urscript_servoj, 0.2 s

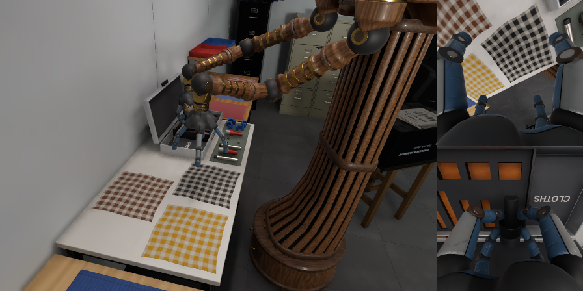R joints 37 63 -95 78 65 -81 10, 740 -191 935, -2 0 -100, 82 57 -1, 52, tips 0 -27 178, 28 3 177, 3 45 178, -44 -3 177. L joints -50 48 79 105 -49 -107 46, 644 263 1029, 0 0 -100, 0 -100 0, 195, tips 0 110 179, 110 0 179, 0 -110 179, -110 0 179. Torso joints 534. Base. Camera 577 1213 1640, -1 -85 -53, -100 -3 6
servoj([0.6411, 1.1031, -1.6497, 1.3569, 1.1352, -1.4128, 0.1682]) # right
rq_move(187) # right
set_thumb([0.000, -0.027, 0.178]) # right
set_index([0.028, 0.003, 0.177]) # right
set_middle([0.003, 0.045, 0.178]) # right
set_ring([-0.044, -0.003, 0.177]) # right
servoj([-0.8777, 0.8307, 1.3859, 1.8251, -0.8630, -1.8729, 0.8103]) # left
rq_move(0) # left
set_thumb([0.000, 0.110, 0.179]) # left
set_index([0.110, 0.000, 0.179]) # left
set_middle([0.000, -0.110, 0.179]) # left
set_ring([-0.110, 0.000, 0.179]) # left
set_torso([0.534])
set_base([0.000, 0.000, 0.0000])

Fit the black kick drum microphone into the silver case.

servoj([0.6123, 1.0888, -1.6425, 1.2835, 1.1228, -1.3750, 0.1315]) # right
rq_move(207) # right
set_thumb([0.002, -0.016, 0.172]) # right
set_index([0.012, -0.011, 0.168]) # right
set_middle([-0.011, 0.029, 0.172]) # right
set_ring([-0.029, 0.011, 0.171]) # right
servoj([-0.8786, 0.8305, 1.3865, 1.8262, -0.8629, -1.8736, 0.8101]) # left
